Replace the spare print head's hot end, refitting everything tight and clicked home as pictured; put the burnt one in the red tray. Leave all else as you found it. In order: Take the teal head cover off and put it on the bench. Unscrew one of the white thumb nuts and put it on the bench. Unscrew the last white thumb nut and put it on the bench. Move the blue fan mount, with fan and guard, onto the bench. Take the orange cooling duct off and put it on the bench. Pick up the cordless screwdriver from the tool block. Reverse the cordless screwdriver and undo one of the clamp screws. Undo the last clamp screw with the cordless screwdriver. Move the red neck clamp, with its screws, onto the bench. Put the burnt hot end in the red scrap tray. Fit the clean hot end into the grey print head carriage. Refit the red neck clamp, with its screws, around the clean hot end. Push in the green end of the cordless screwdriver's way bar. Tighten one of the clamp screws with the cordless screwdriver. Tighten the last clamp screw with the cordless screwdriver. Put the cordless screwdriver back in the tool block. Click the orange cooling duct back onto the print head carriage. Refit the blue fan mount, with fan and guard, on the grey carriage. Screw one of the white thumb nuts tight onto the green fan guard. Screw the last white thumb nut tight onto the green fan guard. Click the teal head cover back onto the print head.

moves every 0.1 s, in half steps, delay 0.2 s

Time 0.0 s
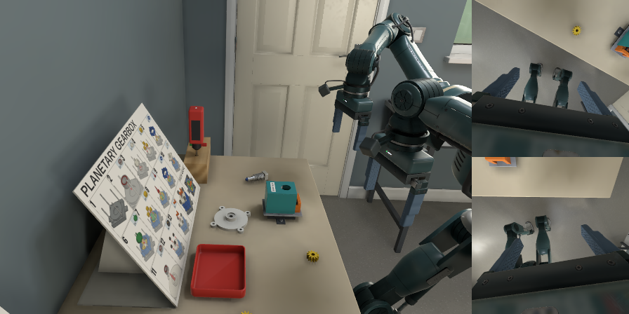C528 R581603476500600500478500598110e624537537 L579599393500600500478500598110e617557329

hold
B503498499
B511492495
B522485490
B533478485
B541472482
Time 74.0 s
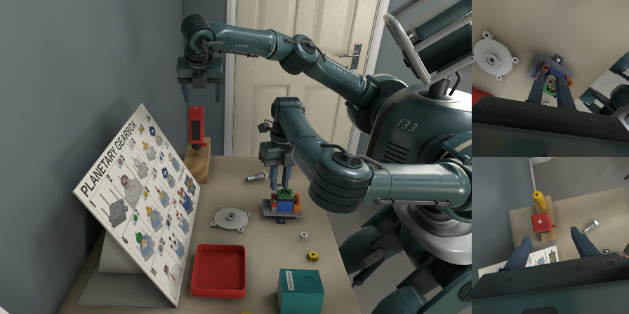C528 R480578483499586550600500502074e544548491 L535627449500600500595500532023e547576375

L500500500498404501500e501486502
L500500500498386501500
L500500500501382502494
L500500500501382502500
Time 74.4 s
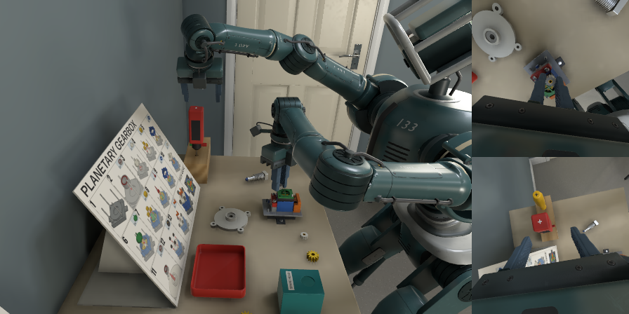C528 R480578483499586550600500502074e544548491 L535627449500600500569500572018e547575375

L500500500500382500500e504478499
L499500498500384500500
L499500498500382500500
L499500498500382500500
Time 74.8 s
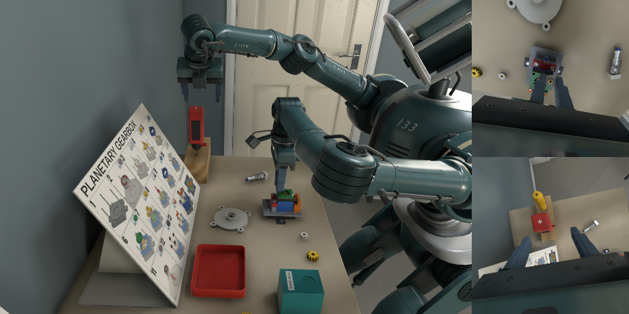C528 R480578483499587550600500502074e544548491 L535627449500600500487500599018e547571375

L499500498498382501500
L499500498498382501500
L499500498500382500500
L499500498500380500500e505476503
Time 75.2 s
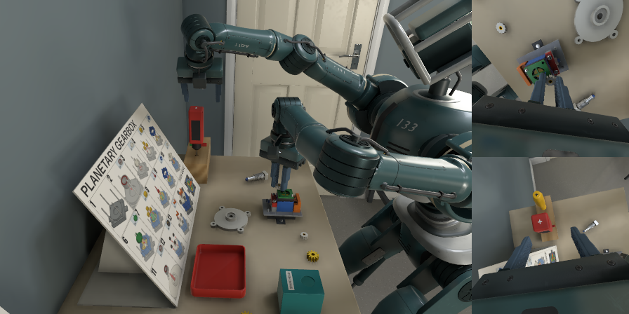C528 R480578483499586550600500502074e544548491 L535627449500600500415500552018e548568375

L500500497498382501500
L500500497498382501500
L500500497498382501500
L500500497500384500500
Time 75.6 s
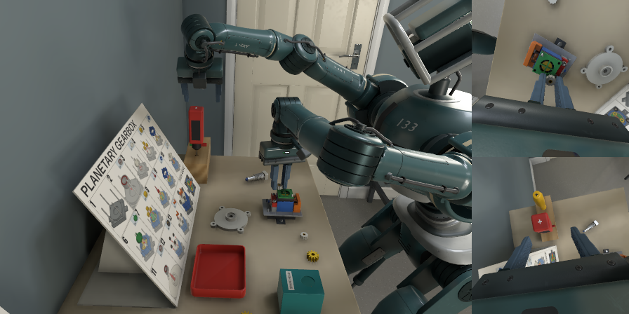C528 R480578483499586550600500502074e544548491 L535627449500600500406500465018e549564375

L500500497500382500500
L500500497500380500500e509470508
L500500497500382500500
L502500499500382500500
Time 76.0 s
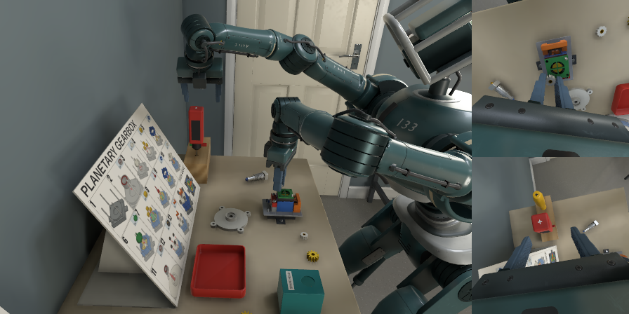C528 R480578483499586550600500502074e544548491 L535627449500600501469501405018e550560376

L502498499499382498500
L502498499499382498500
L500498500500382500500
L500498500498382501500e514464517
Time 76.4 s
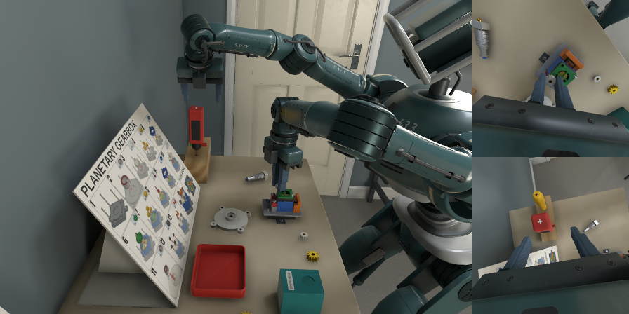C528 R480578483499586550600500502074e544548491 L535627449500600501555500416018e552554378

L500498500500392500500
L500498500500432500500
L500498500500476500500
hold
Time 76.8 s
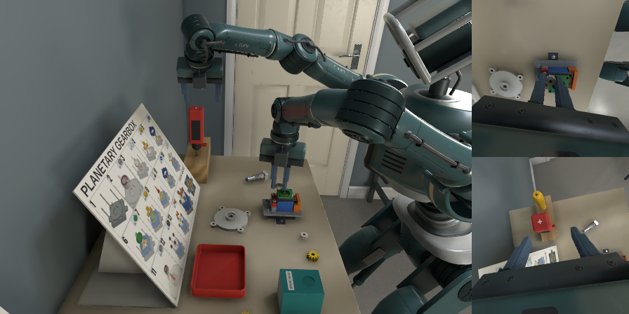C528 R480578483499586550600500502074e544548491 L535627449500600501599500483018e555547380

hold
L500498500500550500510
L500498500500600500505
L499500498499618498500
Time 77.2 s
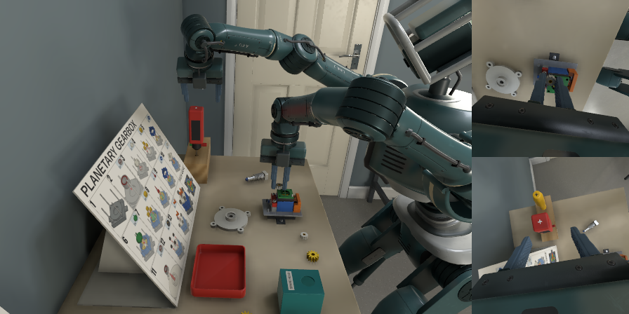C528 R480578483499586550600500502074e544548491 L535627449500600501599500483019e555546381

L500502500499618498500
L501502502500618500500
L500502500500620500500
L499500498500618500500
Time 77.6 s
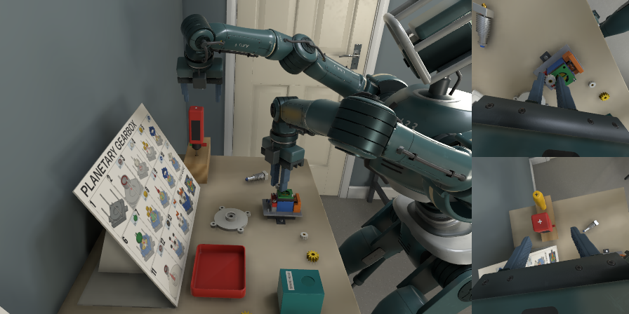C528 R480578483499586550600500502074e544548491 L535627449501600500550500413023e552553378

L500500500500616500500e495518494
L501500502500618500500
L500500500500618500500
L500500500500618500500
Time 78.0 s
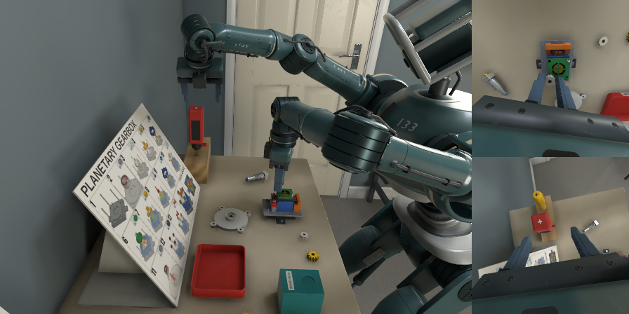C528 R480578483499586550600500502074e544548491 L535627449500600500463500407023e550558377

L500502500500618500500
L500502500500618500500
L500500500500618500500
L500500500499616498500e497512497
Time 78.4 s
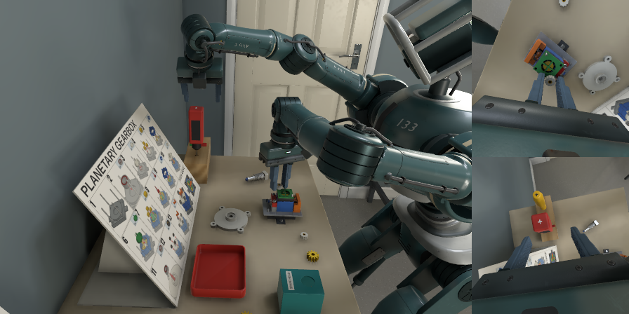C528 R480578483499586550600500502074e544548491 L535627449500600500404500472023e549564375

L500500500499616498500
L501500502502618499500
L500500500502618499500
L499500498500618500500
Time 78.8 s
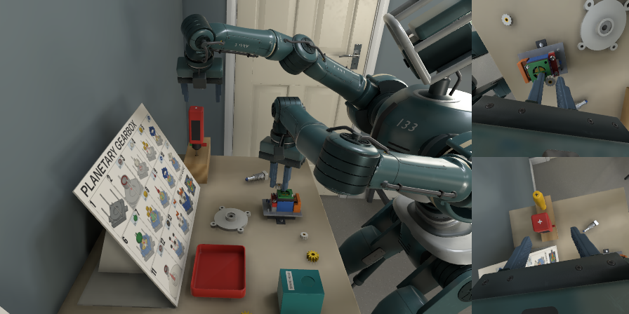C528 R480578483499586550600500502074e544548491 L535627449500600500418500557023e548567375

L500500500500616500500
L502502499499616498500
L500500500500616500500e498506501
L501500502500618500500
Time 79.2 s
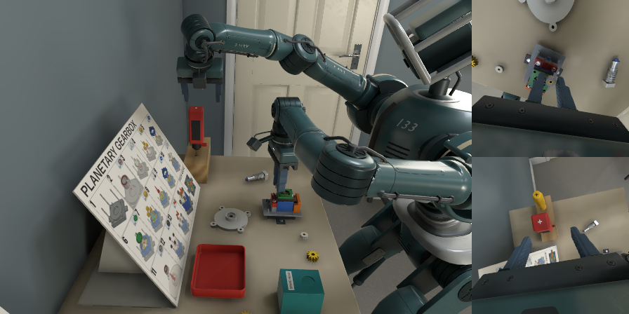C528 R480578483499586550600500502074e544548491 L535627449500600500493500600023e547572374

L500500500500618500500
L500500500500618500500
L500500500500610500500
L500500500500568500500
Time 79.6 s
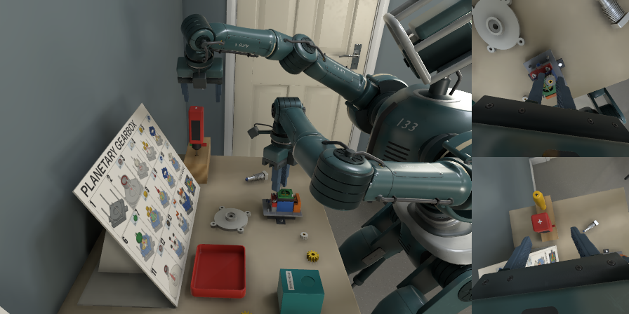C528 R480578483499586550600500502074e544548491 L535627449500600501573499568023e547574374

L500500500500524500500
L500500500
hold
hold
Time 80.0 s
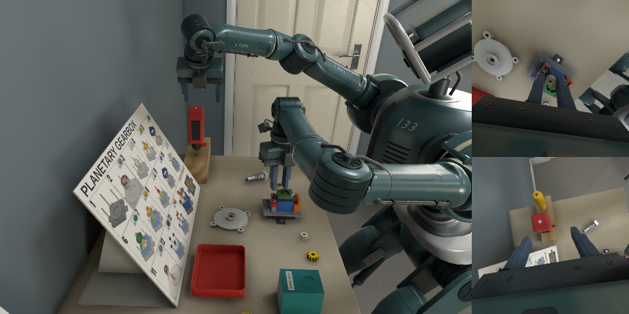C528 R480578483499586550600500502074e544548491 L535627449500600501595500532023e547576374

hold
hold
L500502500
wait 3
L500500500500450500491
L500500500500400500500
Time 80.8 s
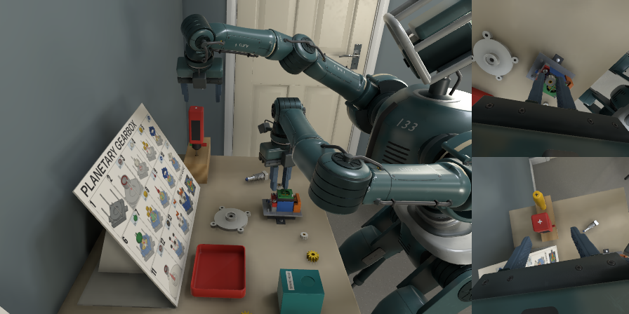C528 R480578483499586550600500502074e544548491 L535627449500600500595500532023e547576374

L500500500500384500500e503482500
L500500500500382500500
L500500500498382501494
L500500500498382501500
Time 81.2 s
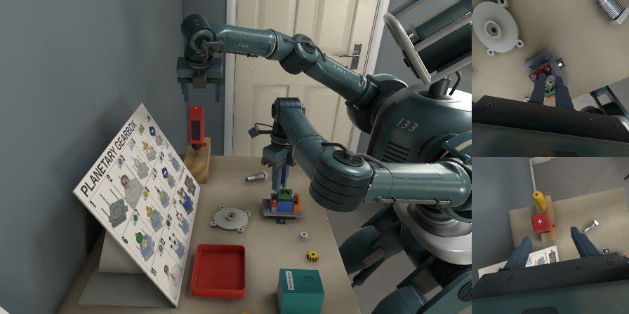C528 R480578483499586550600500502074e544548491 L535627449500600501561499579018e547574374

L500498500500380500500
L500498500500382500500
L500498500500382500500e504478502
L499498498500384500500
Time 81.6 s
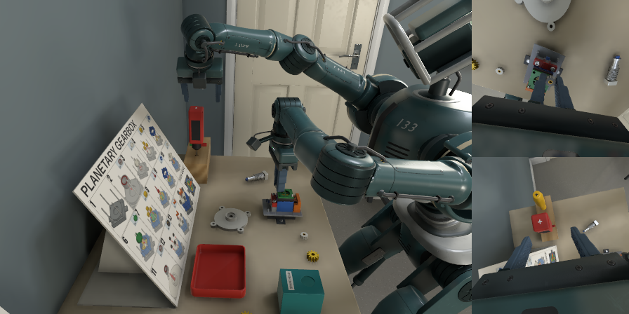C528 R480578483499586550600500502074e544548491 L535627449500600500475500597018e547572375

L499498498498382501500
L499498498500382503500
L499498498500382503500
L500498497500382500500
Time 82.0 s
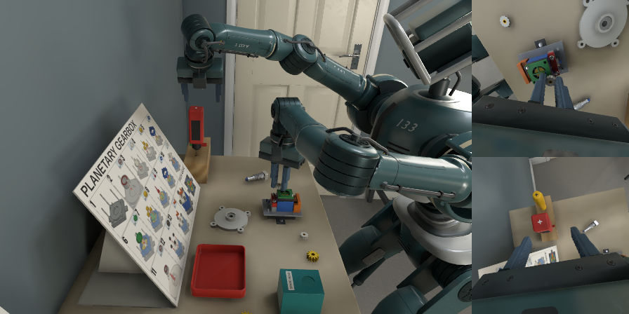C528 R480578483499586550600500502074e544548491 L535627449500600500409500541018e548568375

L500498497500382500500e507474502
L500498497498382501500
L502498499498382501500
L502498499500384500500
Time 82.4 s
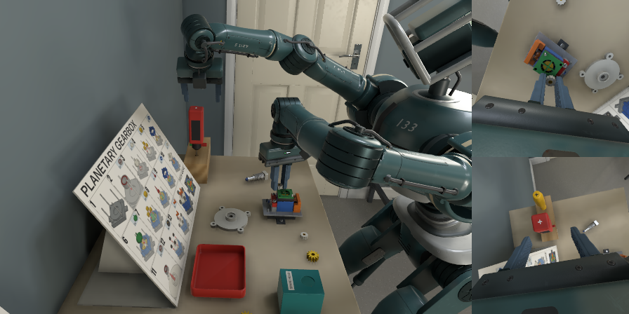C528 R480578483499586550600500502074e544548491 L535627449500600501411500455018e549564375

L502498499500384500500
L502498499498382501500
L502498499500384500500e511468509
L500500500500382500500
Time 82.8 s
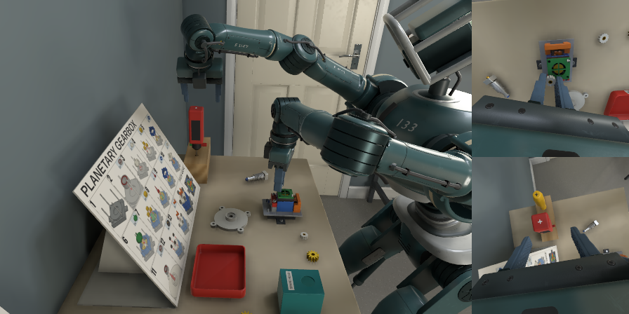C528 R480578483499586550600500502074e544548491 L535627449500600501480501402018e550559376

L500498500500382500500
L500496500500382500500
L500496500500384500500
L500496500500392500500
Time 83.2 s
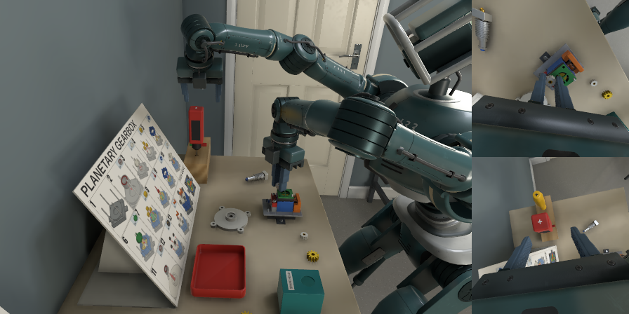C528 R480578483499586550600500502074e544548491 L535627449500600500564500423018e553552378

L500498500500432500500
hold
hold
L500500500500500500500
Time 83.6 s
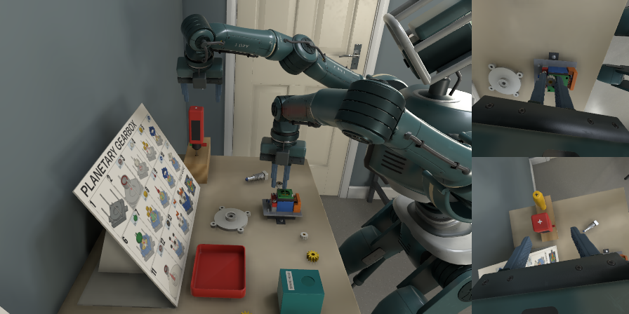C528 R480578483499586550600500502074e544548491 L535626449500600500599500486018e555547381

hold
L500498500
L500488500
L500478497500504500500
L502474477500520500500
L504476455500540500500
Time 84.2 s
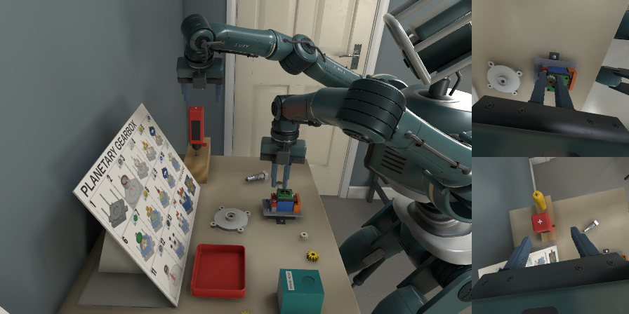C528 R480578483499586550600500502074e544548491 L535625449500600500599500487018e555547380

L506484432502564499500
L509494417499586498500
L509508411499598498500
L508526420500600500500e522536424
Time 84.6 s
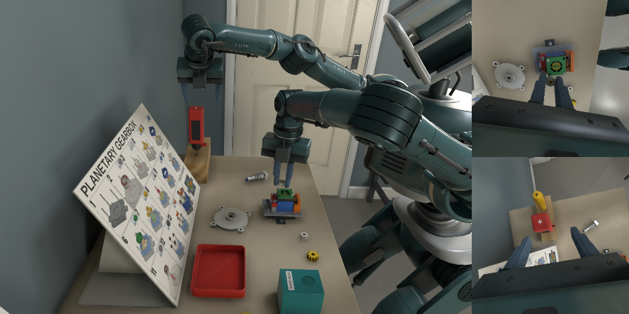C528 R480578483499586550600500502074e544548491 L535620440500600501591500459018e558547370

L507548437500596500500
L505566454499590498500
L504568473499572498500
L501562489500552500500
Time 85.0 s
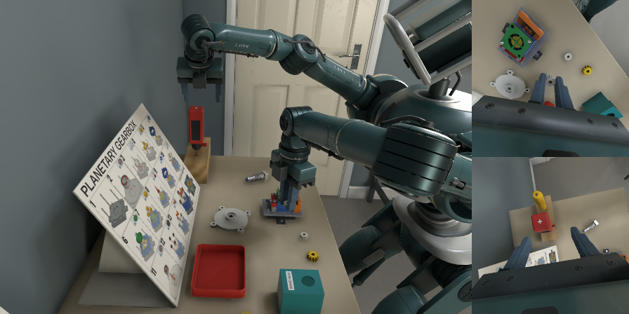C528 R480578483499586550600500502074e544548491 L537625423500600501539501408018e562555353

L500552494500528503500
L499544498501510502500
L500530500500502500500
L501520502
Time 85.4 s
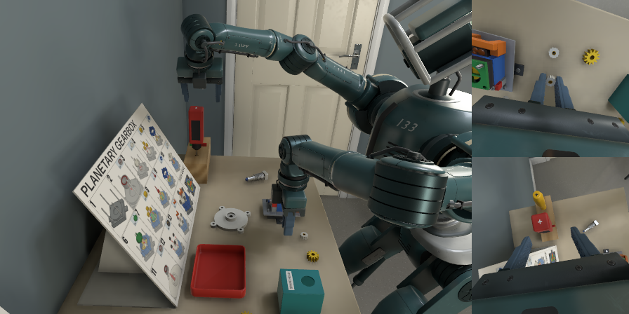C528 R480578483499586550600500502074e544548491 L537639419500600500500500400018e560564350

hold
L500502500
hold
hold
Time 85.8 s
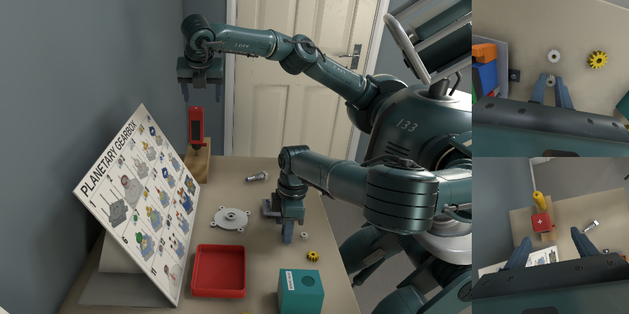C528 R480578483499586550600500502074e544548491 L537644419500600500499500400018e559566351

L500500500500500500538
hold
hold
hold
hold
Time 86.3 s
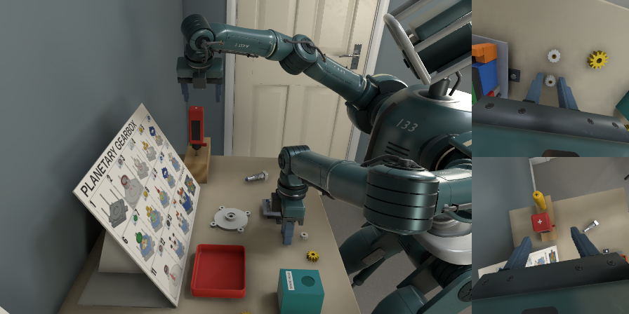C528 R480578483499586550600500502074e544548491 L537644419500600500499500400032e559566351

hold
hold
hold
L500492500
L500478500
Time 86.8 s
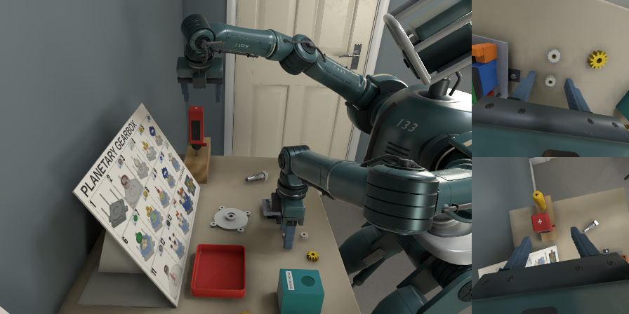C528 R480578483499586550600500502074e544548491 L537644419500600500499500400056e559566351

L500466500500520500500e507480499
L500458503500554500500e509478498
L500452506500584500500
L499452508500600500500
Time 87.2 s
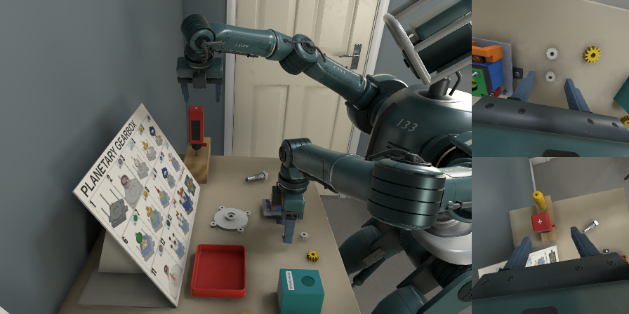C528 R480578483499586550600500502074e544548491 L537639419500600500487500401056e560564350

L499454511500606500500
L500460516499606498500
L501466523499608498500e490496516
L502472527502608499500e488496520
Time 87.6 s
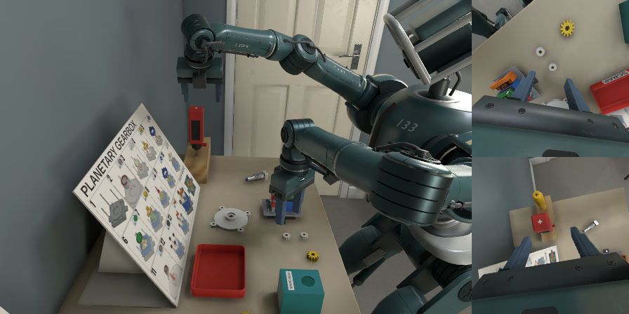C528 R480578483499586550600500502074e544548491 L537628421499600500422500437056e561562350

L501476533502610499500
L501484536500608500500
L502492540500608500500
L501498541500606500500
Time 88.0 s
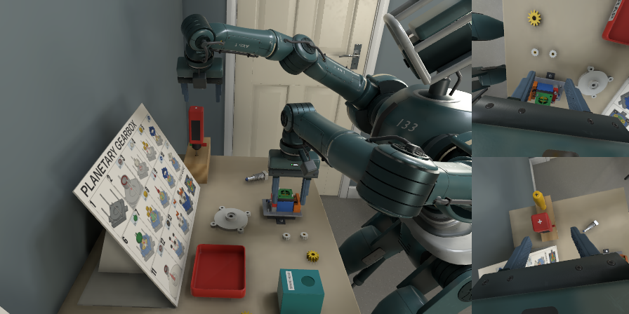C528 R480578483499586550600500502074e544548491 L538622428500600500401500515056e559562354

L502502543500606500500e478510536
L502502546500606500500e479506541
L502504543500596500500
L502508540500582500500
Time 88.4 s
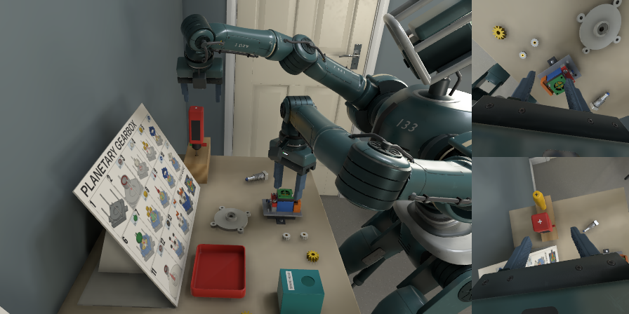C528 R480578483499586550600500502074e544548491 L538622437500600500443500582056e553565362

L502516530500560500500
L501528517500538500500
L501540507500522500500
L501550502
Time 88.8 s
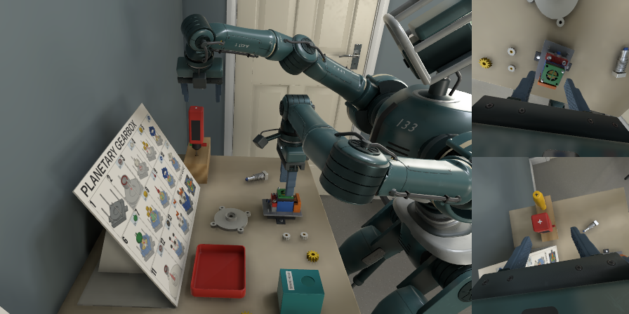C528 R480578483499586550600500502074e544548491 L539624445500600500495500600056e550568370

L500544500
L500532500
L500516500
L500506500
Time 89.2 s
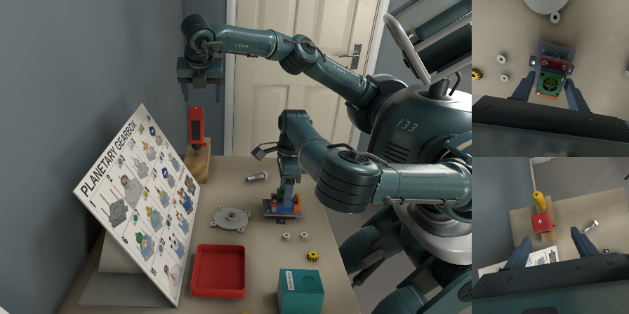C528 R480578483499586550600500502074e544548491 L539634445500600500501500600056e548573371

hold
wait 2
L500500500500500500483
hold
hold
